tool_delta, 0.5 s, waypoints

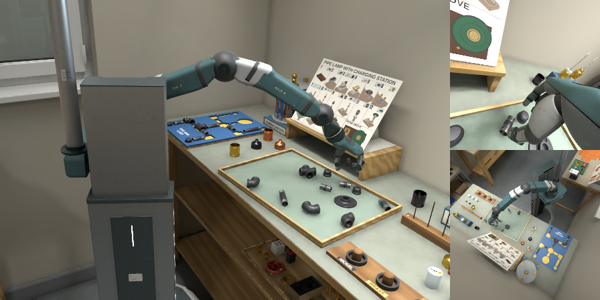R 456 656 1317, 4 99 14, 97 0 -26, 33, tips 15 14 124, 15 79 125, 6 43 74. Base. Camera 743, 1 41 91, 100 -3 0

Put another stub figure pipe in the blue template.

R492501560499501502499t500500500m500500499 B500500500
